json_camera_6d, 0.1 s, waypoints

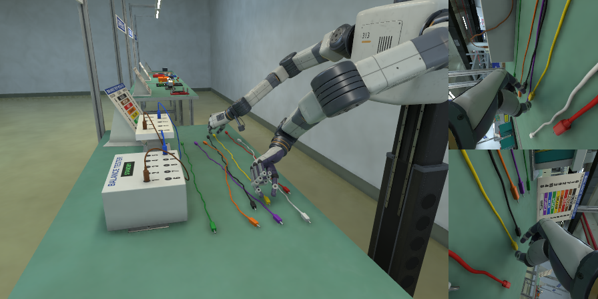R -51 -91 1473, -19 45 87, -96 9 -25, 11, tips 15 28 124, 15 65 126, 7 44 74, -10 40 66, -21 40 59. L 126 128 838, 11 90 -43, 99 -5 15, 11, tips 15 -28 125, 15 -65 126, 7 -44 74, -10 -41 66, -21 -39 60. Camera 421, 0 -95 -33
{"right": {"position": [-0.051, -0.091, 1.473], "rotation": [0.194, 0.888, -0.417, -0.963, 0.091, -0.253], "gripper": 0.011, "thumb": [0.015, 0.028, 0.124], "index": [0.015, 0.065, 0.126], "middle": [0.007, 0.044, 0.074], "ring": [-0.010, 0.040, 0.066], "little": [-0.021, 0.040, 0.059]}, "left": {"position": [0.126, 0.128, 0.838], "rotation": [-0.113, 0.442, 0.890, 0.987, -0.051, 0.150], "gripper": 0.011, "thumb": [0.015, -0.028, 0.125], "index": [0.015, -0.065, 0.126], "middle": [0.007, -0.044, 0.074], "ring": [-0.010, -0.041, 0.066], "little": [-0.021, -0.039, 0.060]}}

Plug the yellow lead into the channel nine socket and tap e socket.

{"right": {"position": [-0.050, -0.077, 1.478], "rotation": [0.193, 0.888, -0.417, -0.963, 0.091, -0.253], "gripper": 0.007, "thumb": [0.015, 0.033, 0.124], "index": [0.015, 0.059, 0.126], "middle": [0.007, 0.044, 0.074], "ring": [-0.010, 0.040, 0.066], "little": [-0.022, 0.040, 0.058]}, "left": {"position": [0.126, 0.141, 0.842], "rotation": [-0.112, 0.441, 0.891, 0.987, -0.051, 0.149], "gripper": 0.006, "thumb": [0.015, -0.035, 0.125], "index": [0.016, -0.060, 0.126], "middle": [0.007, -0.044, 0.073], "ring": [-0.010, -0.041, 0.065], "little": [-0.021, -0.039, 0.059]}}
